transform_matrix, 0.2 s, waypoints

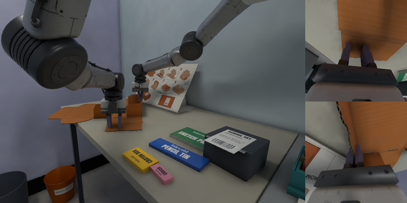R 635 -216 55, 1 0 -100, 60 80 0, 3. L 464 60 20, 0 1 -100, -61 -79 0, 30. Base. Camera -85 368 260, 70 -67 -23, -69 -72 1
right matrix: -0.799 0.602 0.008 0.635 0.602 0.799 -0.001 -0.216 -0.007 0.004 -1.000 0.055; gripper: 0.003
left matrix: 0.792 -0.611 -0.003 0.464 -0.610 -0.792 0.006 0.060 -0.006 -0.003 -1.000 0.020; gripper: 0.030
base: 0.000 0.000 0.000

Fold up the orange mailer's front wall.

right matrix: -0.794 0.608 0.004 0.636 0.608 0.794 -0.012 -0.221 -0.011 -0.007 -1.000 0.055; gripper: 0.000
left matrix: 0.792 -0.611 0.000 0.462 -0.611 -0.792 0.006 0.058 -0.004 -0.004 -1.000 0.010
